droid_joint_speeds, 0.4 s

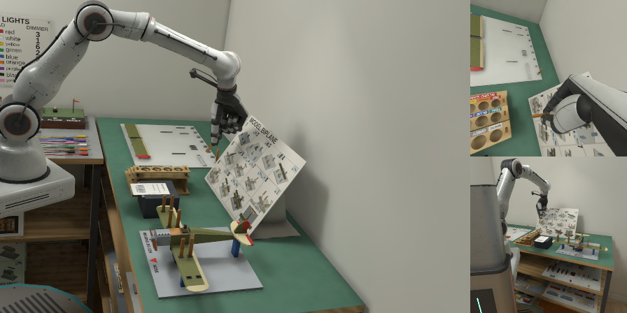R joints 33 27 81 2 68 -75, 623 -282 196, -24 -5 -97, 94 26 -24, 0, tips 21 55 176, 23 75 178, 9 64 89, -15 61 79, -31 60 72. Torso joints 485. Base. Camera -599 -1291 793, 74 56 -38, 64 -75 16

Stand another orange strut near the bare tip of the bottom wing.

[0.19, -0.02, -0.01, -0.43, 0.18, 0.55, 1.00, 0.000, 0.000, 0.000, 0.000, 0.000, 0.000, 0.000, 0.000, 0.000, 0.000, 0.000, 0.000, 0.000, 0.000, 0.000, 0.000, 0.000, 0.000, 0.000]
